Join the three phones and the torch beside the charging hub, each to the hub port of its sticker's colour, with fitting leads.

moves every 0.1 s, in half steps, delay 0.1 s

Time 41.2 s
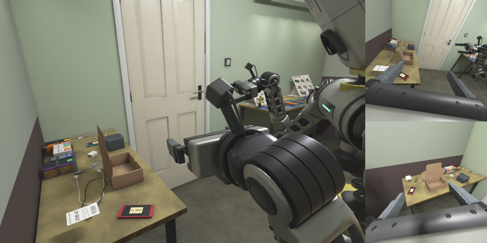C517 R539539453405528486480480596110e620588470 L506537340473519594596494528110e557590277

R501500502 B521499437
B523499432
B525498428
B526498424
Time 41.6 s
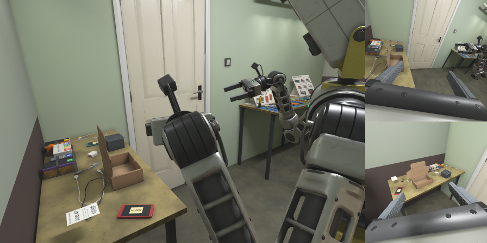C517 R550539471404528505499480598110e632588472 L495537367492519598599494509110e533590295

B526498422
B526498421
B527498421
B527498422
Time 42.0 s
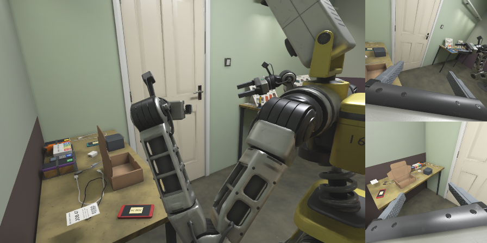C517 R567539491408528528523480595110e648588472 L489537403516519597599494485110e509590323

B526498424
B524498428
B522499433
B521499438
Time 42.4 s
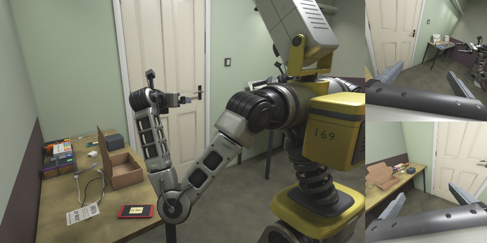C517 R588539505417528548544480588110e662588468 L492537437538519590592494462110e493590355

B519499444
B516499452
B513499460
B511500468
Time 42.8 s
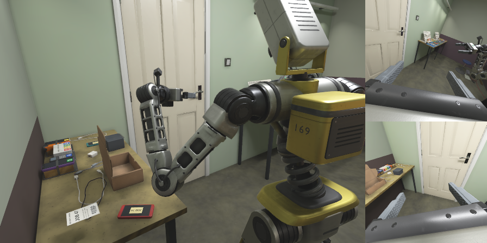C517 R605539512426528561558480579110e672588462 L498537461552519583585494448110e486590381

R497500499 B508500477
L497500499 B504500487
L499498496 B502500496
B506500500
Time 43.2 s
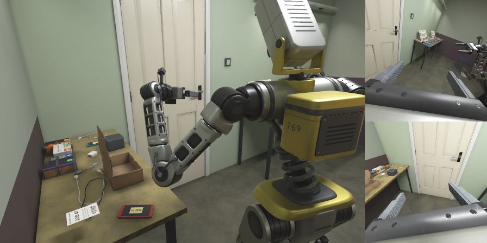C517 R611539513430528565562480576110e676588460 L502537469557519580582494443110e484590393

R498500501 B515500501
B525500500
B533500500
B541500500
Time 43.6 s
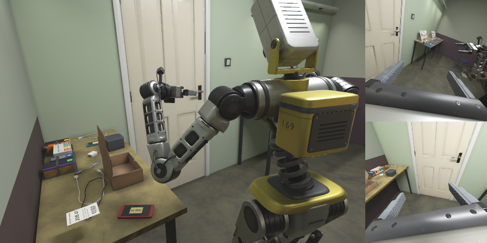C517 R608539521430528565562480576110e674588466 L500537476557519580582494443110e482590398

B548500500
B555500500
B560500501
B563500501
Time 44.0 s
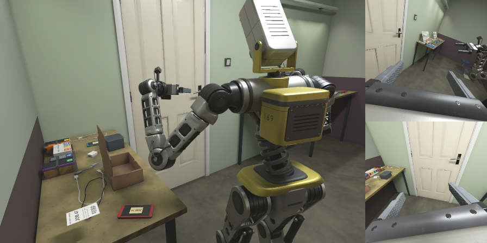C517 R602539542430528565562480576110e669588486 L494537498557519580582494443110e477590418

B566500500
B567500500
B568500500
B567500501
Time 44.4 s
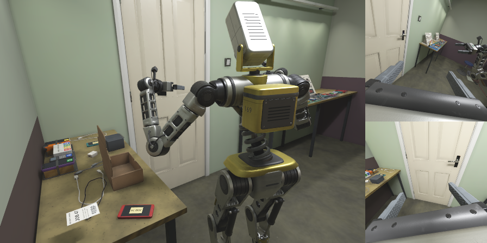C517 R595539571430528565562480576110e661588514 L486537526557519580582494443110e470590447

B564500501
B560500500
B556500500
B551500500
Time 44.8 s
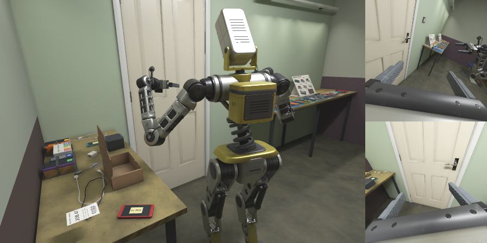C517 R587539598430528565562480576110e654588542 L479537553557519580582494443110e462589474

B544500500
B536500500
B528500500
B519500500
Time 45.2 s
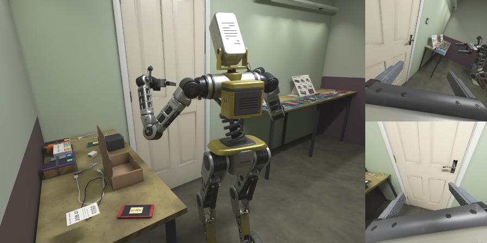C517 R582539616429528565562480576110e648588561 L474537571557519580582494443110e457589494

B510500500
B502500502
B500500505
B502500509
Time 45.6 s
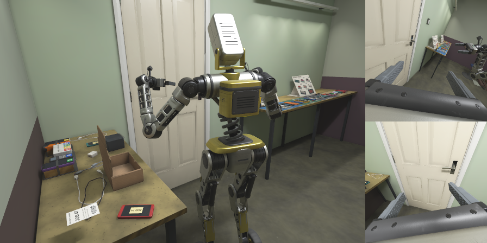C517 R581539620429528565562480576110e647588567 L473537574556519580582494444110e456589499

B504500514
B505500519
B506500523
R498500501 B508501528
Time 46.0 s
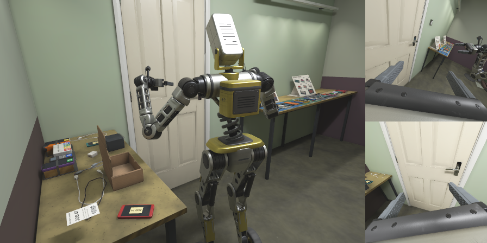C517 R575539622426528561558480579110e644588571 L469537571552519583585494448110e456590495

L498502501 B509501533
B510500537
L499500498 B510500541
B511500546
